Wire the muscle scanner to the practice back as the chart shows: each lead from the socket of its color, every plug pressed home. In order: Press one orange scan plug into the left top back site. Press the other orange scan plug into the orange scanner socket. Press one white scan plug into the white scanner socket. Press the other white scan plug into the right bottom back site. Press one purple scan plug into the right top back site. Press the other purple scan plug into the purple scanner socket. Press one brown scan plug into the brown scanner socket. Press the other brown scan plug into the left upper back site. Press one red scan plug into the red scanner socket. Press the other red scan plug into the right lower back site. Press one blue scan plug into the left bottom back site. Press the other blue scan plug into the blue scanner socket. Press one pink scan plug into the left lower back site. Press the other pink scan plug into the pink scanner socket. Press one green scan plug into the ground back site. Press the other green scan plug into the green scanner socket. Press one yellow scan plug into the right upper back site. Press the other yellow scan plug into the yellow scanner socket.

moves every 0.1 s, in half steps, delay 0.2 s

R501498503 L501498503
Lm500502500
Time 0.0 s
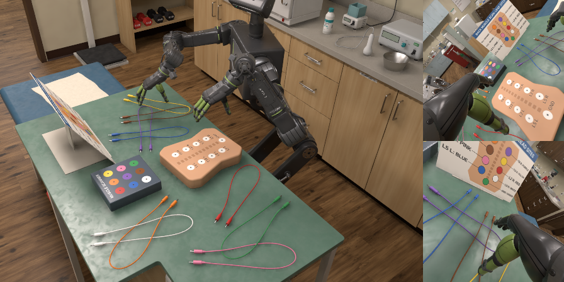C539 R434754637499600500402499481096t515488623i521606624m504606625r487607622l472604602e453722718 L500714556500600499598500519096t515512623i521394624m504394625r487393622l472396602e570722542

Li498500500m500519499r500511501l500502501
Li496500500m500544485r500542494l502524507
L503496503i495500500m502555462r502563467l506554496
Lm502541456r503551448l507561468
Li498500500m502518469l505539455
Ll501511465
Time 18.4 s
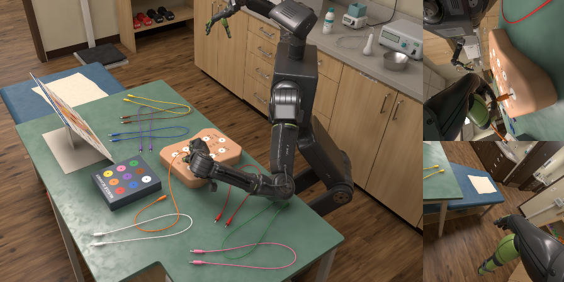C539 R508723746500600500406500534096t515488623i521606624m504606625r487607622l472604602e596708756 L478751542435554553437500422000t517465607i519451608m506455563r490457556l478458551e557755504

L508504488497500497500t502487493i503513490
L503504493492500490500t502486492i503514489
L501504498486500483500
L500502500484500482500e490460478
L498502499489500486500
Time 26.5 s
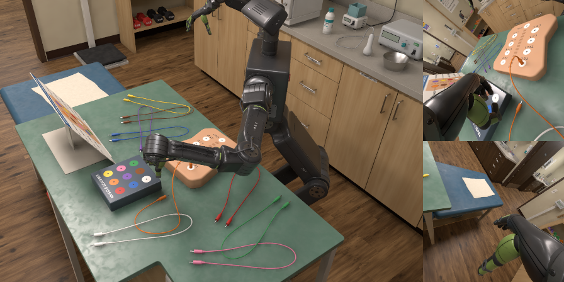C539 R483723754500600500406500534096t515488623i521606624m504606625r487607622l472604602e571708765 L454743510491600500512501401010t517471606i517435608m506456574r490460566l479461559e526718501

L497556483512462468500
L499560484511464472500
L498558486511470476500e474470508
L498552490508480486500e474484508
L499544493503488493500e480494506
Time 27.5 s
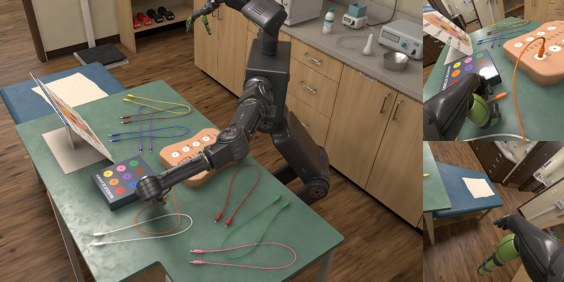C539 R482723754500600500406500534096t515488623i521606624m504606625r487607622l472604602e571709765 L454768504527594518556500417010t517471606i517435608m506456574r490460566l479461559e516706503

hold
L501498503
L503498503
hold
hold
hold
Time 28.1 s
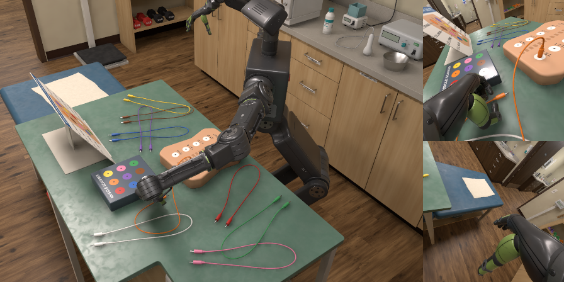C539 R482723754500600500406500534096t515488623i521606624m504606625r487607622l472604602e571708765 L454768504527595518556500417010t517471606i517435608m506456574r490460566l479461559e517706503

L497510507
L494520513500502500500
L492524514
L491528511i500499501
L492536507
L496540505i499496501
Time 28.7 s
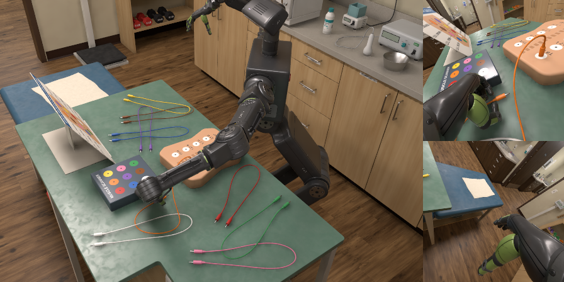C539 R483722754500600500406500534096t515488623i521606624m504606625r487607622l472604602e571708765 L453770505525595520556503417009t517471606i518438607m506456574r490460566l479461559e515705504

L495500502497500497500t500499500i499496501 B500500500
Li498496501
Li499497501
hold
Li498495502
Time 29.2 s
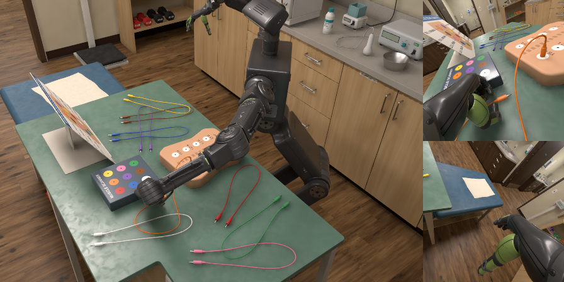C539 R482723754500600500406500534096t515488623i521606624m504606625r487607622l472604602e570709765 L452770506522595524556508418008t517470606i518438607m506456574r490460566l479461559e515706504

L497504501
L497502501
L497500501
L500500500
L500498500
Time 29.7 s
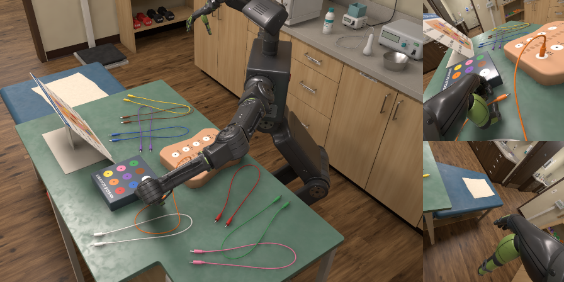C539 R483722754500600500406500534096t515488623i521606624m504606625r487607622l472604602e571708765 L452770505523595522556506417009t517470606i517435608m506456574r490460566l479461559e515706504

L501498498497500497500t499510500i498488499
L503496493495500496500t498513501i498484498
L505492489494500495500i498483498
L503492493494500493500t499505500i498488498
L502494496496500494500
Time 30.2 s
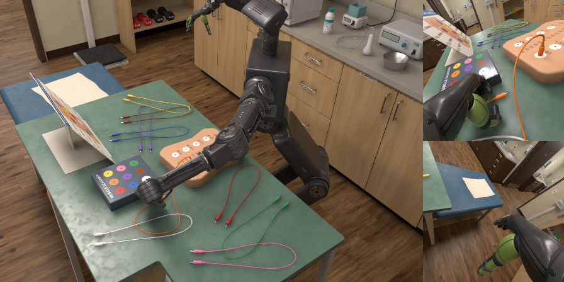C539 R482723754500600500406500534096t515488623i521606624m504606625r487607622l472604602e571708765 L453770504525595520556503417021t517478606i516427608m506456574r490460566l479461559e516705503

Li499497500
L499496502498500499500i499499501
Li499501501
Li499502501
Li500503501
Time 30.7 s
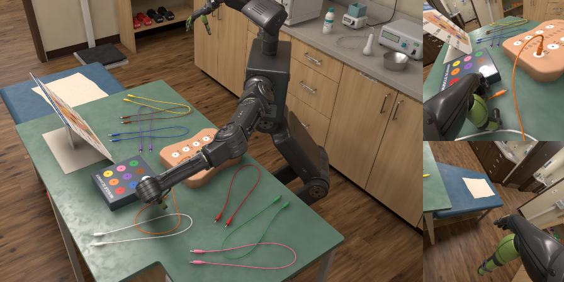C539 R482723754500600500406500534096t515488623i521606624m504606625r487607622l472604602e571708765 L454769502528594517556499417031t516482606i515417607m506456574r490460566l479461559e515704504

Li500504501
L503498497i500504500
L509498491
L510498487
Li500501500
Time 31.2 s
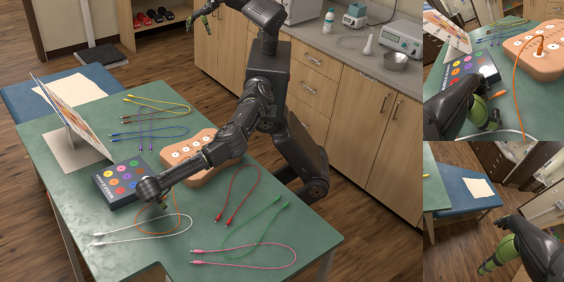C539 R482723754500600500406500534096t515488623i521606624m504606625r487607622l472604602e571708765 L454769502528594517556498417028t516482606i516422608m506456574r490460566l479461559e515704504

L503498499
L502498501
hold
Li504506503
hold
Li504506503
Li502506502
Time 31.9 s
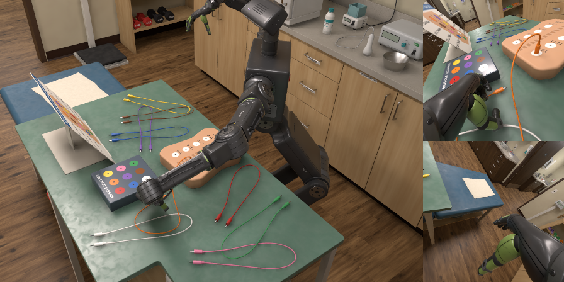C539 R482723754500600500406500534096t515488623i521606624m504606625r487607622l472604602e571708765 L455769501528594517556498417027t516482606i517424609m506456574r490460566l479461559e515705504

Li501504502
Li500501503
Li500499503
Li500498503
Li500497503
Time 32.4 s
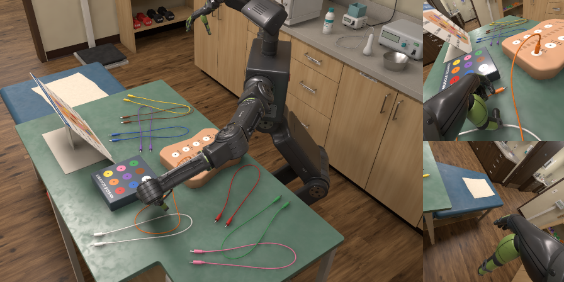C539 R482723754500600500406500534096t515488623i521606624m504606625r487607622l472604602e571708765 L455769500528594517556498417024t516482606i521431615m506456574r490460566l479461559e515705504

Li500496503
Li500496503
Li500496502
Li500496502
L498500504i500496502
L491502509i500497502
L488506512i500497502
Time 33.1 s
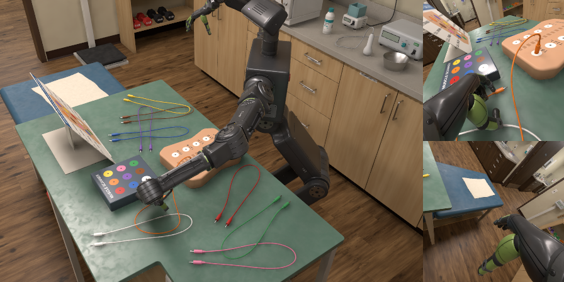C539 R482723754500600500406500534096t515488623i521606624m504606625r487607622l472604602e571708765 L455769501528594517556498417027t516482606i521424620m506456574r490460566l479461559e515705504

L491512511i500496502
L497514507i500496502
L501514503i500496501
L503512497i500496501
L510512487i499494501
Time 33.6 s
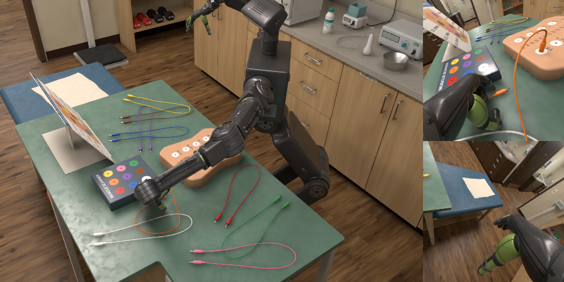C539 R482723754500600500406500534096t515488623i521606624m504606625r487607622l472604602e571708765 L453772503528594517556499417030t516482606i521419623m506456574r490460566l479461559e512704505

L516510479
L519512478i498496501
L515506481i497500501
L509496489i497506502
L503484499i497506502
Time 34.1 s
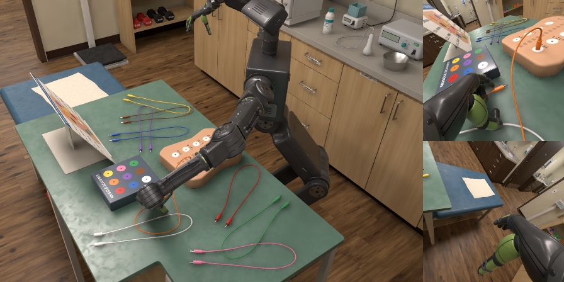C539 R482723755500600500406500534096t515488623i521606624m504606625r487607622l472604602e571708765 L455772500527594519556501417036t516482606i521407624m506456574r490460566l479461559e513705505

L498476505i500506502
L498476505i502498501
L500484504i503493500
L501494503i502492499
Li501494499
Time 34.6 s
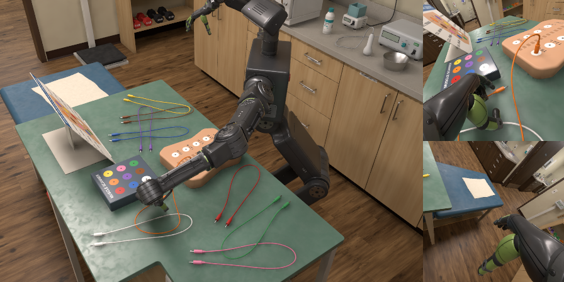C539 R482723754500600500406500534096t515488623i521606624m504606625r487607622l472604602e571708765 L455768499528594517556499417034t516482606i520412626m506456574r490460566l479461559e515705504

hold
L500502500
L502510501
L502516501
L503514499
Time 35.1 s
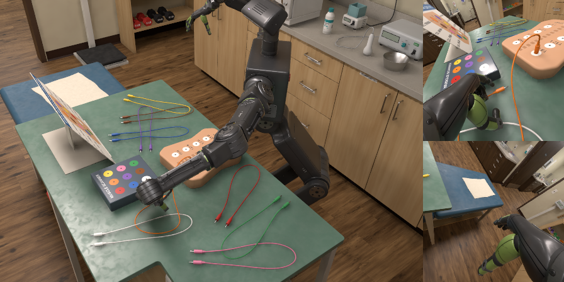C539 R482723754500600500406500534096t515488623i521606624m504606625r487607622l472604602e571708765 L455768499528594517556498417037t516482606i521404625m506456574r490460566l479461559e515705504

L505508494
L510502487
L515498482
L516498479
L515494482
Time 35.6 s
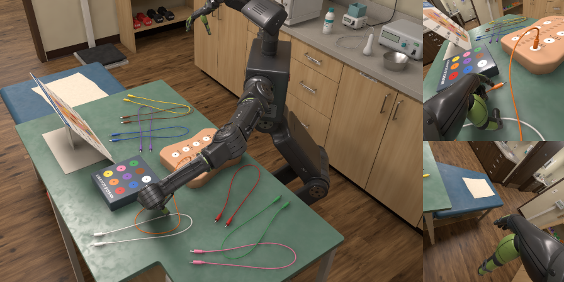C539 R482723754500600500406500534096t515488623i521606624m504606625r487607622l472604602e571708765 L457771497528594517556499417037t516482606i521404625m506456574r490460566l479461559e514705504

L508488493
L499482502
L495478506
L497478507
hold
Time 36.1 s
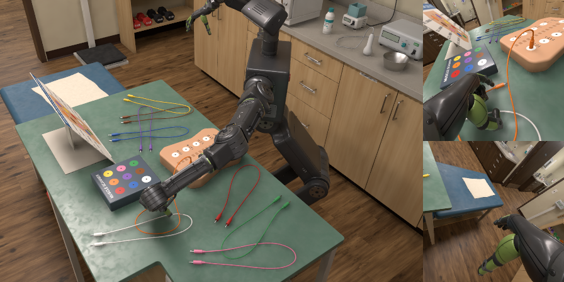C539 R482723754500600500406500534096t515488623i521606624m504606625r487607622l472604602e571708765 L458769495528594517556499417037t516482606i521404625m506456574r490460566l479461559e515706504

L501496503
hold
hold
hold
L500496509500504500500t501491500i494509496
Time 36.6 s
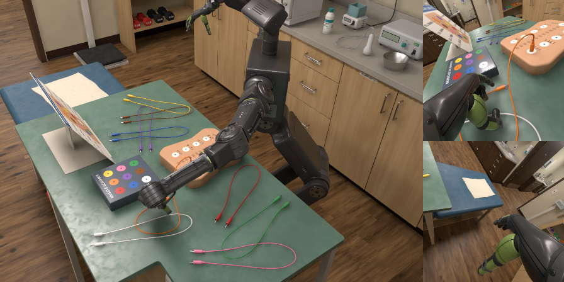C539 R482723754500600500406500534096t515488623i521606624m504606625r487607622l472604602e571708765 L458767495528594517556498417037t516482606i521404625m506456574r490460566l479461559e516705503

L499496517501506503500t502488500i494515486
L498498519501506503500i497515483
L501502518502506501500i500511487
L501502518502504501500i501510495
L499502517502504501500i501510499
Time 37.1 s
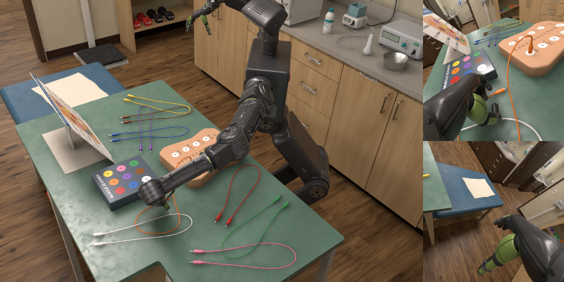C539 R482723754500600500406500534096t515488623i521606624m504606625r487607622l472604602e571708765 L458767498528595517552499415018t517472606i516421610m506456574r490460566l479461559e516705503

L499504513t499509500i500502499
L500506509t499499498i501508497m500500498r500500498l500500499
Lt500501500i501505500m500501500r500500499l500500501
Li500504501m500500501l500500501
Lt501499500i500500501m500500501r500500501
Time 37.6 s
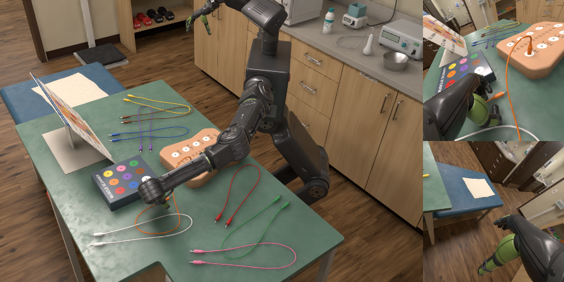C539 R482723754500600500406500534096t515488623i521606624m504606625r487607622l472604602e571708765 L458768502528594517550500413014t517473606i517433606m506456573r490460565l479461559e517706503

Lt501493497i501507497m500500498r500500499l500500498
L500500500t500498500i500501500m500499500r500500501l500500499
L498508499497498501500t500496499i501506498m500500499r500500499l500500499
L497516501t500502502i500497502m500500501r500500501l500500501
L493520506t500502501i500498501
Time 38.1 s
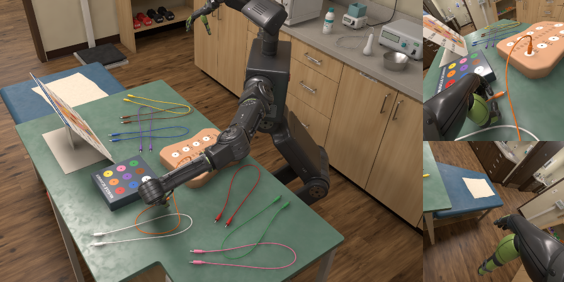C539 R482723754500600500406500534096t515488623i521606624m504606625r487607622l472604602e571708765 L457769501528595517551500414007t518469605i518438607m506456573r490460566l479461559e517706503

L490522508500498500500
L491518509
L495514506
L499512502
L502510501
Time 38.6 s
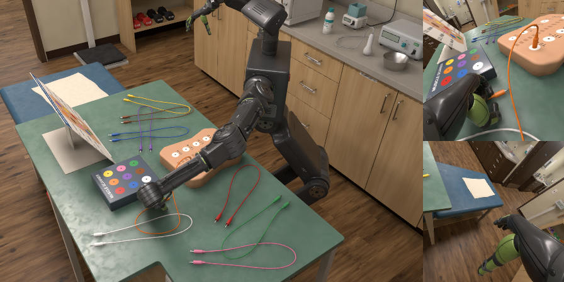C539 R482723754500600500406500534096t515488623i521606624m504606625r487607622l472604602e571708765 L455775503528595517552500414009t518470606i518436608m506457574r490460566l478461560e513705504

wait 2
L503506499i499499501
Lt499501501
Lt499496501i500504501
hold
Li500504501
Lt499497500i500505500
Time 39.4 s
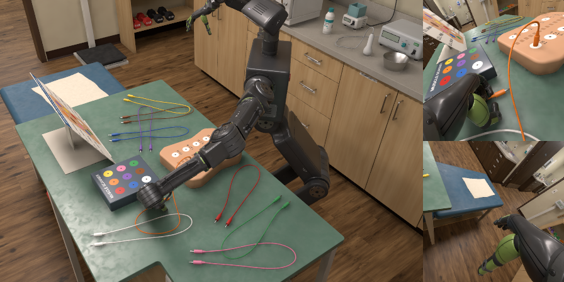C539 R482723754500600500406500534096t515488623i521606624m504606625r487607622l472604602e571708765 L455776503527595517552500414009t518470606i518436607m506457574r490460566l478461560e512705505

hold
Li500505500
Lt499498501i500504501
Li500504501
Lt500497501i501504501
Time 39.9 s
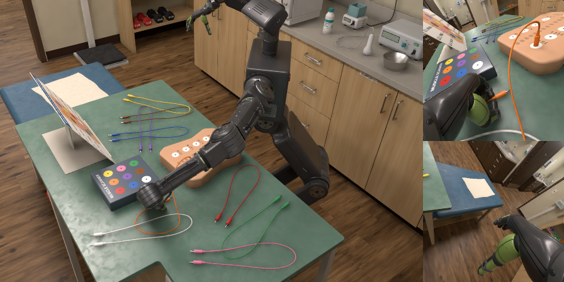C539 R482723754500600500406500534096t515488623i521606624m504606625r487607622l472604602e571708765 L455776503527595517552500414000t518465605i519443607m506457574r490460566l478461560e512705505

Lt500501500i500500501
Lt500496498i501505498m500500499r500500499l501500499
Lt501491495i502509494m500500497r500500497l501500497
Lt501487493i502512492
L503496499i502511494m500500497r500500497l501500497
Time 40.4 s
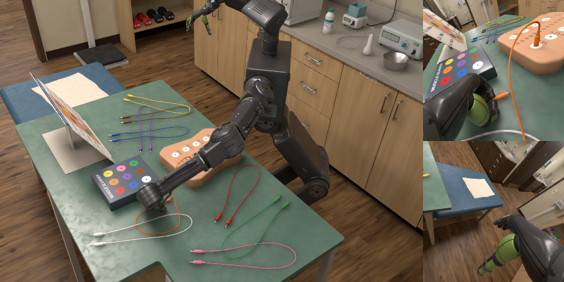C539 R482723754500600500406500534096t515488623i521606624m504606625r487607622l472604602e571708765 L455776503527595517552500414000t518464606i519447607m506457574r490460566l479461560e512705505

L503486499m500500497r500500497l501500497
L502476501t501490495i502509495m500500497
L502468501t501493497i501506497m500500497r500500497l500500498
L501460503t500494498i501505498m500500497r500500497l500500498
L501460503m500500497l500500498
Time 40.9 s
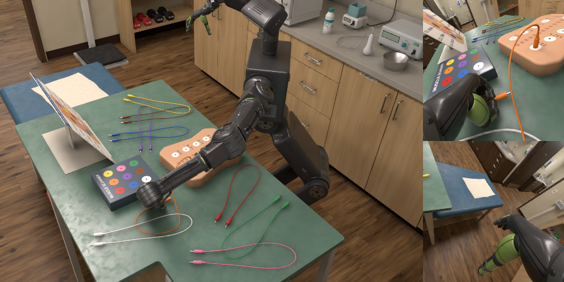C539 R482723754500600500406500534096t515488623i521606624m504606625r487607622l472604602e571708765 L455773503528595517552500414000t518463605i519448607m507457569r490460561l480461555e514705504

L502476501m500500497r500499497l500499498
Lt501493497
hold
Lm500499499r499499499l500499499
hold
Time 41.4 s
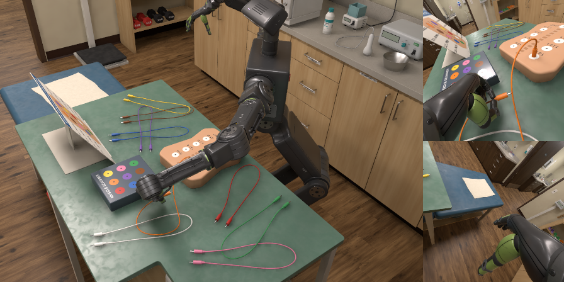C539 R482723754500600500406500534096t515488623i521606624m504606625r487607622l472604602e571708765 L455766503527595516552500414000t517463606i519448608m507457564r491459557l479460552e516705503

hold
Lm500499499r500498499l500499500
hold
L499488502
L497464503498502504500
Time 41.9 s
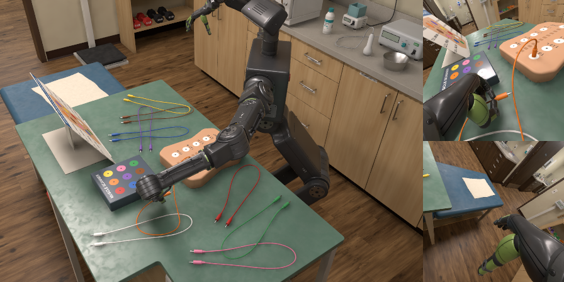C539 R482723754500600500406500534096t515488623i521606624m504606625r487607622l472604602e571708765 L455767503528595517552500414000t517463606i519448608m507455563r490458556l478459551e516705503

L493440506493504510500
L486420511487504525500
L478410514480506535500t501492496i501508495
L469414515477506540500t501490495i502509494
L460428515476506544500t501492496i501507496
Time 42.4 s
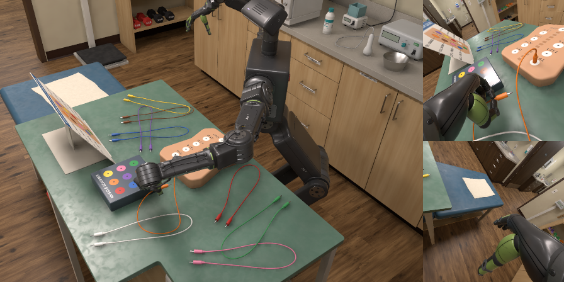C539 R482723754500600500406500534096t515488623i521606624m504606625r487607622l472604602e571708765 L453755504519598511550500413000t517463606i519448608m507455563r490457556l478458551e522709501

L450446519476506544500t501494497
L441462524476506544500
L437476526477508545500t501492496
L436488526479508546500t501490495i502509495
L433496527478506547500t501489494i502510493e506516501
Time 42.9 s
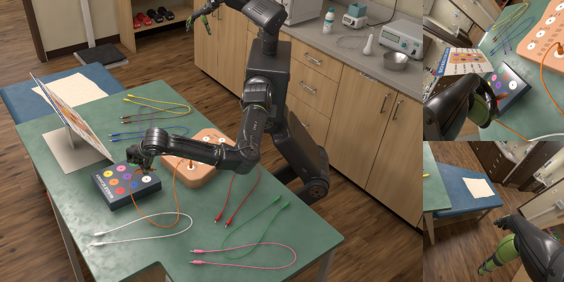C539 R482723754500600500406500534096t515488623i521606624m504606625r487607622l472604602e571708765 L439737508478597488545499411000t517463606i519448608m507455563r490457556l478458551e525718501

L430502528478506547500t502488493i503512492
L428508529481508546500t502486492i503513491
L427520530482508545500
L435538527484506541500
L451550520487504534500
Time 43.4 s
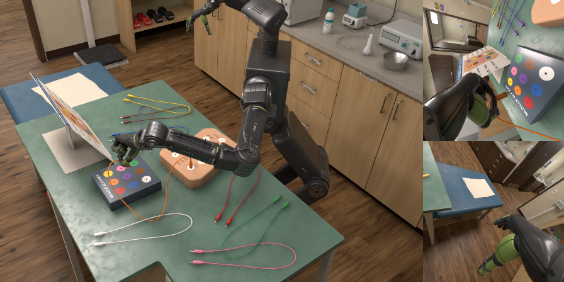C539 R482723754500600500406500534096t515488623i521606624m504606625r487607622l472604602e571708765 L418736514439575473539499408000t517462606i519448608m507455562r490457556l478458551e526720501

L476552509494502519500e502512501
L493544501499502508500
L500526500t502489494i502510494
Lt501493496i501507496
L502500501500500500500t501494497i501506497
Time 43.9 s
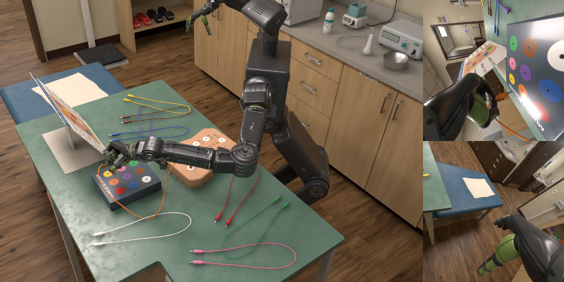C539 R482723754500600500406500534096t515488623i521606624m504606625r487607622l472604602e571708765 L407747519422555469536499407000t517462606i519448608m507455562r490457556l478458551e525722501

hold
L502502501499500502500
L499508497498500505500
L497512497497500507500
L495514496496500509500
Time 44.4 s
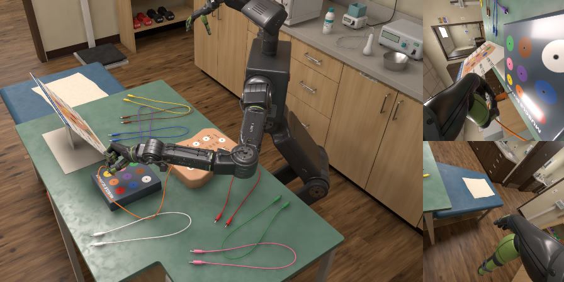C539 R482723754500600500406500534096t515488623i521606624m504606625r487607622l472604602e571708765 L407748519422554469536500407000t517463607i519448608m507455562r490457556l478458551e525723501

L497516497497500507500
L499510497
L500506500499500502500
L499506502
L500506500
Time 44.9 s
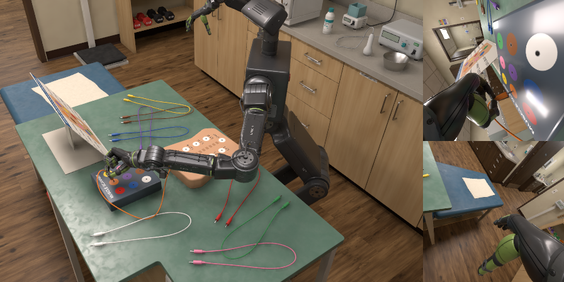C539 R482723754500600500406500534096t515488623i521606624m504606625r487607622l472604602e571708765 L405752518418548468536499407000t517463607i519448608m507455562r490457556l478458551e526728502

L502504501
L504506500t501493496
L511506501t502492496i502507496
L514506502t502491496i502508495m500500501
L517508501t502491495i501509494r500500501
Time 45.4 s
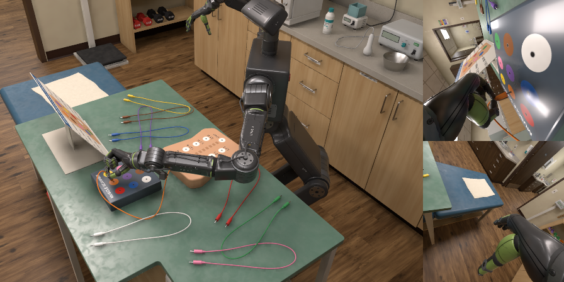C539 R482723754500600500406500534096t515488623i521606624m504606625r487607622l472604602e571708765 L405753518418547468536499407000t516463607i519448608m507455562r490457556l478458551e526729502

L517508501t502490495
L518510499i497511492m500501501r500501501l501500501
L516508499502500495500t502489495
L509506500507500484500t502489494i500513491e496472494
L502504501511500472500t502488494
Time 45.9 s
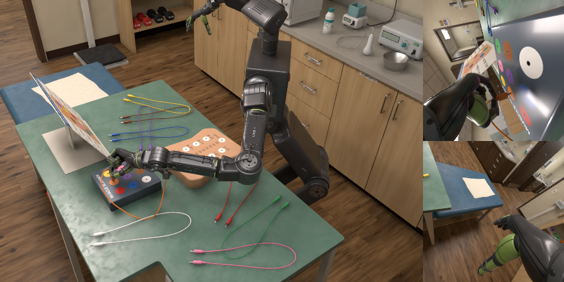C539 R482723755500600500406500534096t515488623i521606624m504606625r487607622l472604602e571708765 L409753518418547468536499407000t517462606i521447610m507455564r490457557l478458551e530731502

L498504504510500467500
L502504501511500472500t503487493i503514490e471416496
L503504497
L503504499502500495500i503515489m500499499r499499499l500500499
hold
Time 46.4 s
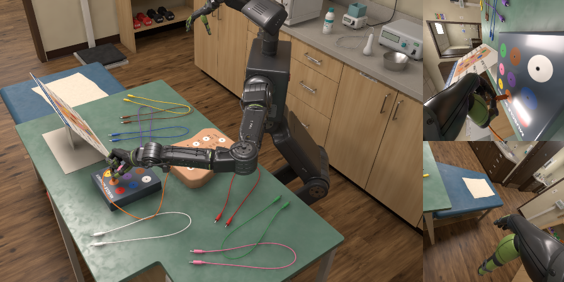C539 R482723754500600500406500534096t515488623i521606624m504606625r487607622l472604602e571708765 L410754518430566473536500407000t516462606i519446610m507456564r490458557l479458552e524716501

hold
L503508499t504484490i504517487
L503512499i504518487
L504516500t504483489i504518486
L504520500
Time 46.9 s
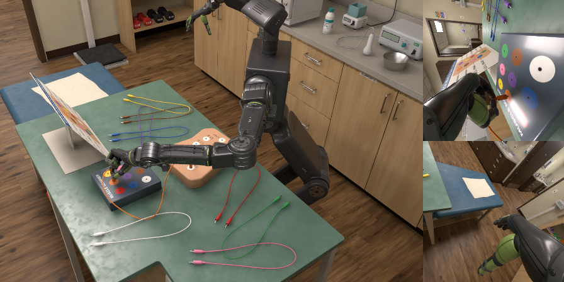C539 R482723754500600500406500534096t515488623i521606624m504606625r487607622l472604602e571708765 L410754518431568474536500407000t516462606i519446610m507455563r489457556l478458551e523713501

L503522499t504482489i504519485
L503522497
Lt505481488i505520484
L504518500
hold
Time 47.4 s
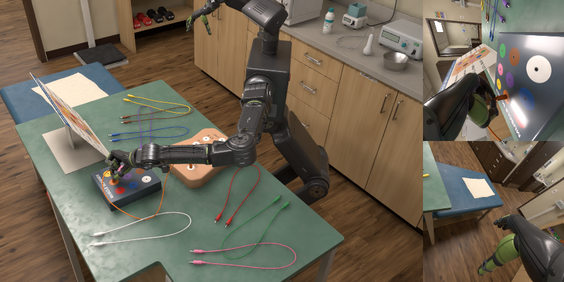C539 R482723754500600500406500534096t515488623i521606624m504606625r487607622l472604602e571708765 L410756518431567473536501407000t516462606i519446610m507455563r489457556l478458551e523711501

hold
L503508499
L503500499t504487492i503513489m500500502r500501502l500501501
L503498499t503500498i501500496m500501503r501504504l500501503
Lt502509500i499489498m500501509r500502508l501503506
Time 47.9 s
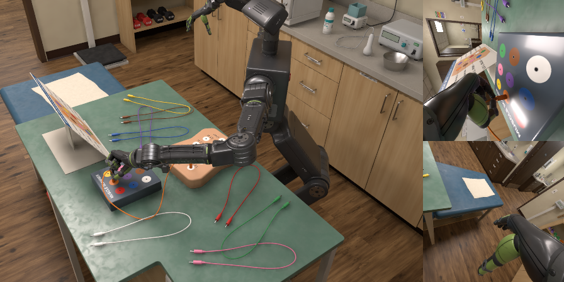C539 R482723754500600500406500534096t515488623i521606624m504606625r487607622l472604602e571708765 L410756518431568474536500407000t516462606i519446610m507455563r489457556l478458551e523710501

L502498501t501510501i498488499m500500507r500501507l501502507
Lt500511502i498489500m500500506
Lt500504501i499496500m500500504r500500502
Lr500500501
Lt500499500r500500501
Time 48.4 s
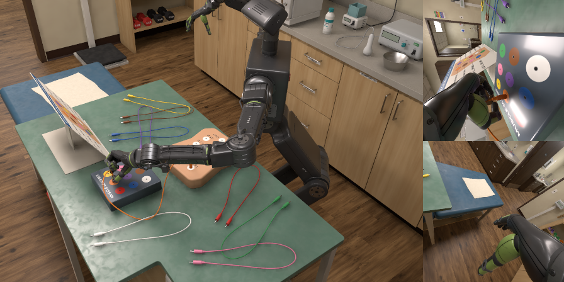C539 R482723754500600500406500534096t515488623i521606624m504606625r487607622l472604602e571708765 L410756518432568474536500407011t517471606i517435608m507456572r490460565l479461559e523711501

hold
L508488506t500498499i500501500e512536497
L521470512t500494498i501505498m500500498r500500498l500499499e522574499
L531454510t500498499i500502499m500500499r501500500l500499500
L529428509t500494498i501506498m500500497r500500498l500500498
L524420506t500502501i500499501m499500501r500500501l500500501
